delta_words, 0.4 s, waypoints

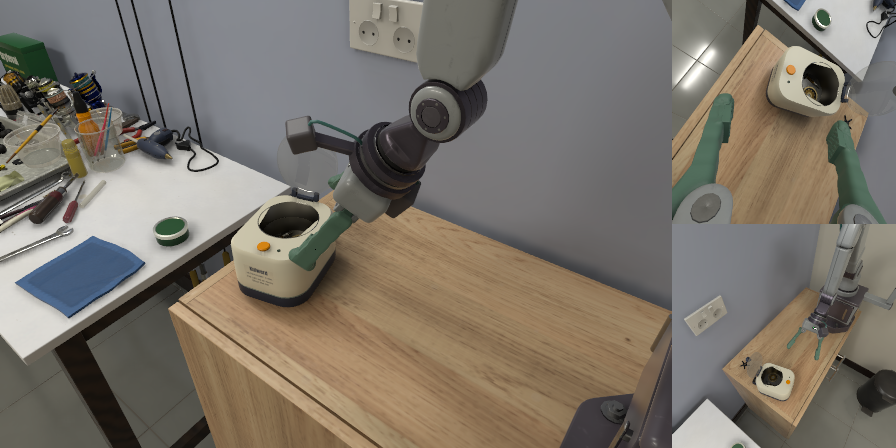R -23 331 443, -49 79 38, 37 -21 91, 100. Camera 511, -2 61 80, 100 3 0

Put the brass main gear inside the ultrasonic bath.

done
